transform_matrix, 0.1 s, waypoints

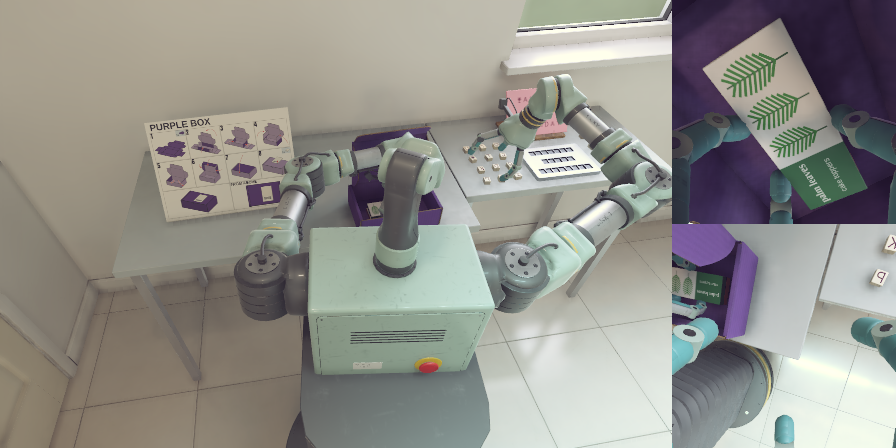R 529 -349 1020, 24 29 -93, -12 -94 -33, 110, tips 0 -63 146, 55 32 147, -55 32 147. L 530 -94 833, 9 2 -100, 98 18 9, 61, tips 0 46 146, 28 -20 145, -29 -20 145. Base. Camera -392 91 1724, 70 0 -72, -2 -100 -2
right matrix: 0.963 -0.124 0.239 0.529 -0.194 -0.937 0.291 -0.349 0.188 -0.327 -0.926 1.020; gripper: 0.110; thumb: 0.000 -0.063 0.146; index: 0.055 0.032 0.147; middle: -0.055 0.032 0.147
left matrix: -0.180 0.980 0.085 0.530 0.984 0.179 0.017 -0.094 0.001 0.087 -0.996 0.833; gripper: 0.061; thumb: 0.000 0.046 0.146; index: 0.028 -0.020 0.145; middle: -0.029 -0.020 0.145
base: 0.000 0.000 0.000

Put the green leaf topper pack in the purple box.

right matrix: 0.963 -0.128 0.237 0.529 -0.196 -0.937 0.290 -0.350 0.185 -0.325 -0.927 1.020; index: 0.055 0.032 0.146; middle: -0.054 0.032 0.147
left matrix: -0.181 0.980 0.086 0.530 0.983 0.180 0.019 -0.094 0.003 0.088 -0.996 0.834; gripper: 0.068; thumb: 0.000 0.051 0.146; index: 0.032 -0.022 0.146; middle: -0.032 -0.022 0.145
